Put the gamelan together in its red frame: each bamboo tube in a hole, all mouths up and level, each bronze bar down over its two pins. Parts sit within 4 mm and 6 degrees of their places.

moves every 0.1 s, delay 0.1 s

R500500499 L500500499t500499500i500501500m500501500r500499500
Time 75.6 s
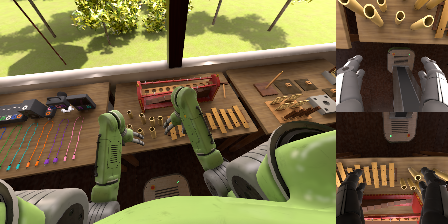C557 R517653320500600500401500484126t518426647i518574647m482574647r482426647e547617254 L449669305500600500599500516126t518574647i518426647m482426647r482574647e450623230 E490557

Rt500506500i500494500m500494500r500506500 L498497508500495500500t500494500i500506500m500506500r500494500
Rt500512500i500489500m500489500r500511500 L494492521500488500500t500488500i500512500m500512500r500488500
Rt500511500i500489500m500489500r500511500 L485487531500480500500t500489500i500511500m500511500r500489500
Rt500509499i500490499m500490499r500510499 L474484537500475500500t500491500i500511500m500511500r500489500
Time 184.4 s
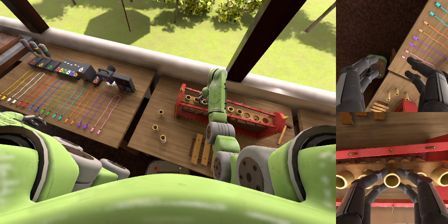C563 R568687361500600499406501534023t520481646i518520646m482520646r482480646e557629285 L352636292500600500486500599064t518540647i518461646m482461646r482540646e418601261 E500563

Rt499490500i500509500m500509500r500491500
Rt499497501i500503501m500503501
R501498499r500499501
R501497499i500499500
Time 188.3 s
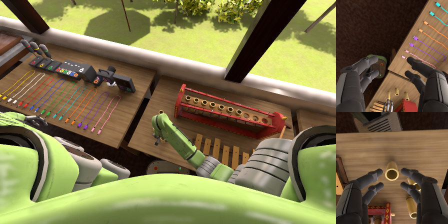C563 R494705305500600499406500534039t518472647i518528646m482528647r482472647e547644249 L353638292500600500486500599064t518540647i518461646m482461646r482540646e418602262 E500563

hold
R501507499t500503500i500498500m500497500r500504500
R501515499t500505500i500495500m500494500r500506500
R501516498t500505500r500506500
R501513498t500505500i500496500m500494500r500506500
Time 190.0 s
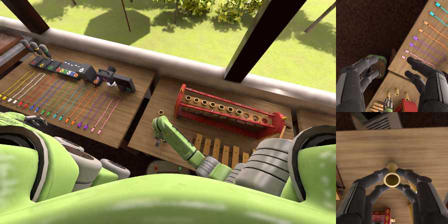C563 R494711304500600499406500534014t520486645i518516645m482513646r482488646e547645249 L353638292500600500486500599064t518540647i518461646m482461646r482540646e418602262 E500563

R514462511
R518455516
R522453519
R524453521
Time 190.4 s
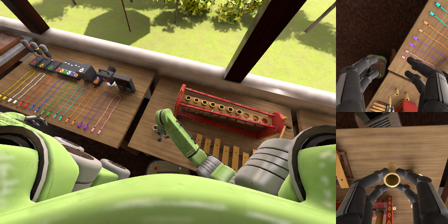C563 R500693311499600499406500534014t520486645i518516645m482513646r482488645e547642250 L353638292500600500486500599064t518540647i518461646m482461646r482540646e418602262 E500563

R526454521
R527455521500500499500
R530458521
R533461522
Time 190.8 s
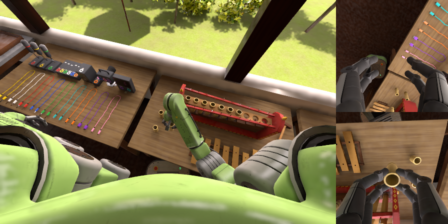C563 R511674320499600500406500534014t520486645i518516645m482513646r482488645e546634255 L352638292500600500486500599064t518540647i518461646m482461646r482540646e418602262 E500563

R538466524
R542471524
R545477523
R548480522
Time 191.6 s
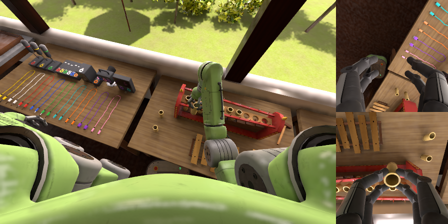C563 R550654338500600499406500534014t520486645i518516645m482513646r482488645e552617267 L352638292500600500486500599064t518540647i518461646m482461646r482540646e418602262 E500563

R556494507i501470485m501469483r501529484
R556495504i501470485m501469483r501529484
R556496500i501469484m501469482r501529483
R556497496i501469484m501469483r501529484
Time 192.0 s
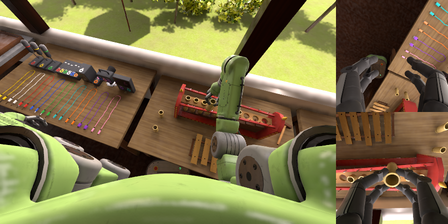C563 R574651341499600499406500534014t520486645i518516645m482513646r482488646e558614271 L352638292500600500486500599064t518540647i518461646m482461646r482540646e418602261 E500563

R556499492i501470484m501469482r501529483
R556500490i501470485m501469483r501529484
R555501487i502470484m501469482r501529483
R554502484i502469484m502469482r502529483
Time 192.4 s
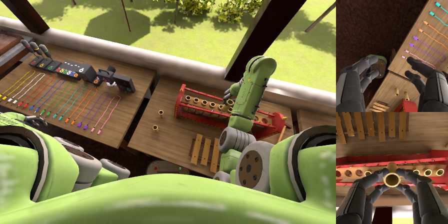C563 R598651337499600499406500534014t520486645i518516645m482513646r482488646e566613272 L352638292500600500486500599064t518540647i518461646m482461646r482540646e418602261 E500563

R553502480i502469484m502469482r502529483
R550502479i502470485m502469483r502529484
R547503478i502470485m502469483r502529484
R544503478i502470484m502469482r502529483
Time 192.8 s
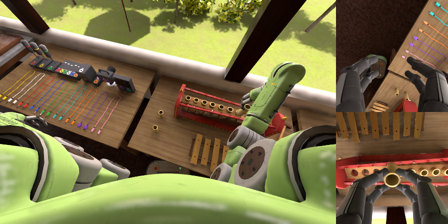C563 R620652329500600500406500534014t520486645i518516645m482513646r482488646e575612272 L352638292500600500486500599064t518540647i518461646m482461646r482540646e418602261 E500563

R535504481i502469484m502469482r502529484
R524504486t497521490i502469484m502469482r502529484
R512502492t497519491i502473487m502472485r502526486
Rt498515494i502479491m502478489r502520491
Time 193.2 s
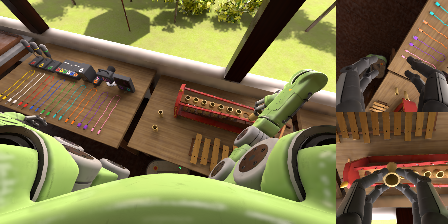C563 R633654321500600499406500534014t519486646i518516645m482513646r482488646e579612271 L352638292500600500486500599064t518540647i518461646m482461646r482540646e417602262 E500563

R500499499i502478491m502477489r502520491
Ri502478490m502477489r502520490
R501499501i502479491m502478489r502521490
R504497512t498516493i502479491m502478489r502521490
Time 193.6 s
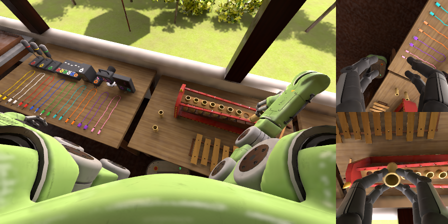C563 R634654321500600499406500534015t519485646i518516645m482513646r482487646e580612271 L352638292500600500486500599064t518540647i518461646m482461646r482540646e418602262 E500563

R508497524i502479491m502478489r502521490
R511510531t498517492i502477489m502476488r502522489
R511527531499500499500t498519491i502474488m502473486r502525487
R508535521t498522489i502471485m502470483r502528484
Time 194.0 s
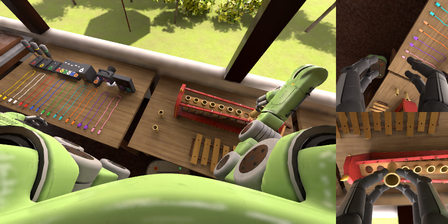C563 R637657332500600498406501534015t519485646i518516645m482513646r482488646e586612281 L352638292500600500486500599064t518540647i518461646m482461646r482540646e418602262 E500563

R503534509i502470484m502469482r502530483
R500526501i502470484m502469482r502530483
R499518498t498522489i502470484m502469482r502530483
R500517498i502470484m502469482r502529483
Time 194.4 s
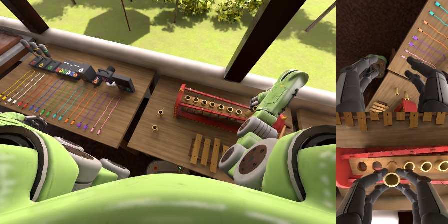C563 R639670336501600498406501534015t519485646i518516645m482513646r482488646e586617281 L352638292500600500486500599064t518540647i518461646m482461646r482540646e417602261 E500563

R500521499i502470484m502469482r502529483
R500526499i502470484m502469482r502529484
R500529499i502470484m502469482r502529484
R500527499i502470484m502469482r502529484
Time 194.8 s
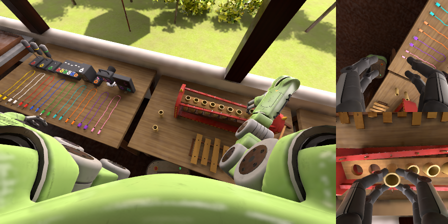C563 R639680336501600498406501534014t519485646i518516645m482513646r482488646e586621281 L352638292500600500486500599064t518540647i518461646m482461646r482540646e418602262 E500563

R500521499i502470485m502469482r502529484
R500511499i503470485m502469482r503529484
Ri503470485m502469482r503529484
Rt498520491i503474488m503472485r503526487
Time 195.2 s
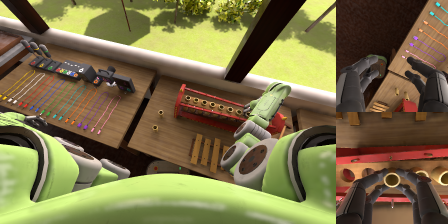C563 R639688336501600498406501534014t519485646i518516645m482513646r482488646e586623281 L352638292500600500486500599064t518540647i518461646m482461646r482540646e418602261 E500563

Rt498518492i503477490m503475487r503523489
Rt499512495i502484493m502483492r502516493
Rt499504498i501494498m501494498r501506498
Rt500499500i500501500m500501500r500499500
Rt500499500
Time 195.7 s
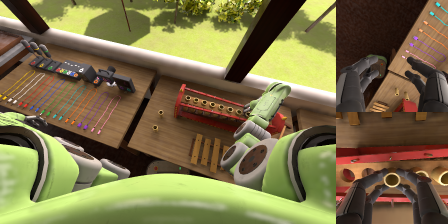C563 R639688336501600498406502534017t519484646i518517646m482515646r482486646e586623281 L352638292500600500486500599064t518540647i518461646m482461646r482540646e418602262 E500563

Rt500499500i500501500m500501500r500499500
Rt500498500i500502500m500501500r500499500
Rt499495500i500505500m500506500r500493500
Rt499488500i500512500m500513500r500486500
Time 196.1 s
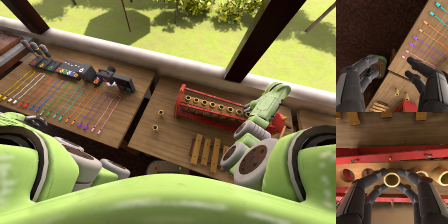C563 R639688336501600498406502534022t519481646i518519646m482517646r482484646e586623281 L352638292500600500486500599064t518540647i518461646m482461646r482540646e418602262 E500563

Rt499490500r500487500
Rt500495500i500505500m500507500r500493500
Ri500501501m500502500
R501498499t500501500
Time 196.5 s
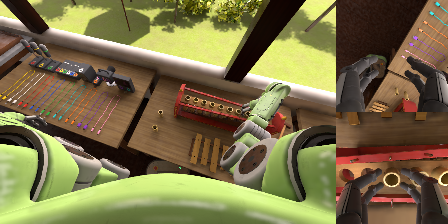C563 R639688336501600498406501534041t519471646i518528646m482528646r482472646e585623281 L352638292500600500486500599064t518540647i518461646m482461646r482540646e418602261 E500563

R501497499
R501495498
R500492498
R498482499
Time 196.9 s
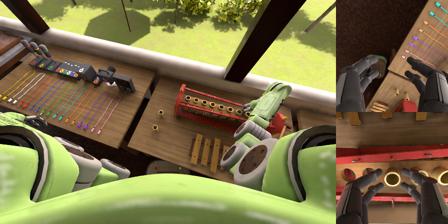C563 R639686336501600498406502534041t519472646i518529647m482528646r482472646e586623281 L352638292500600500486500599064t518540647i518461646m482461646r482540646e418602261 E500563

R494472500
R481467501
R466468503500500501500
R455474505
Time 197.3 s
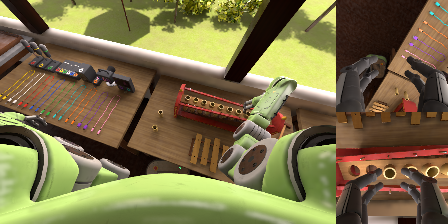C563 R633675337501600499406502534041t519472646i518529647m482528646r482472646e581621279 L352638292500600500486500599064t518540647i518461646m482461646r482540646e417602261 E500563

R450482505
R447489505
R446493506
R446496506
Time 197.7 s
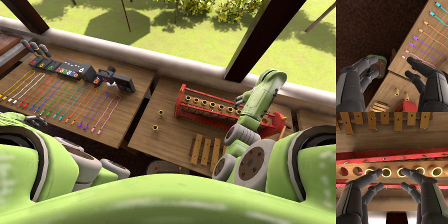C563 R612667339501600499406502534040t519472646i518529647m482528646r482472646e570623276 L352638292500600500486500599064t518540647i518461646m482461646r482540646e418602261 E500563

R446498505
R446500505e479502494
R447500505e481502495
R447501505e483503497
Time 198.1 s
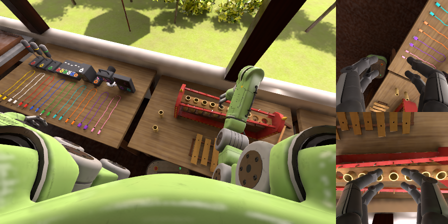C563 R589667343501600499406502534040t519472646i518529647m482528646r482472646e561625273 L352638292500600500486500599064t518540647i518461646m482461646r482540646e418603261 E500563

R446501505e484504498
R447501505e484503499
R447501505e485503501
R447501506e485502502
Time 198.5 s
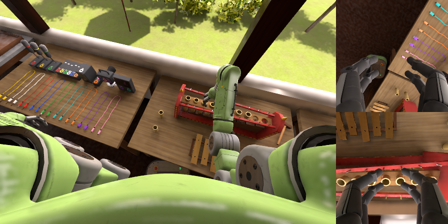C563 R568667345501600498406502534040t519472646i518529647m482528646r482472646e556625273 L352638292500600500486500599064t518540647i518461646m482461646r482540646e418602262 E500563

R448501506501500501500
R448500505
R448500505
R448501505
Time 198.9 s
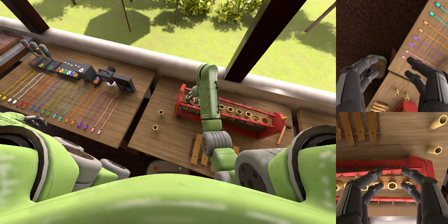C563 R542667349501600499406501535040t519472646i518529647m482528646r482472646e547626276 L352638292500600500486500599064t518540647i518461646m482461646r482540646e418602261 E500563

R448501505
R447501505
R447501505
R448505505
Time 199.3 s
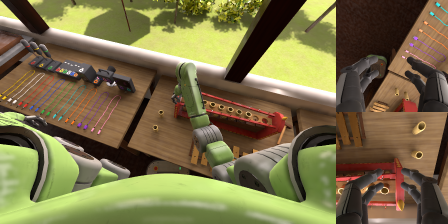C563 R518668352501600499406502535040t519472646i518529647m482528646r482472646e538626282 L352638292500600500486500599064t518540647i518461646m482461646r482540646e418602261 E500563

R451511505
R457523504
R464534503
R474543502
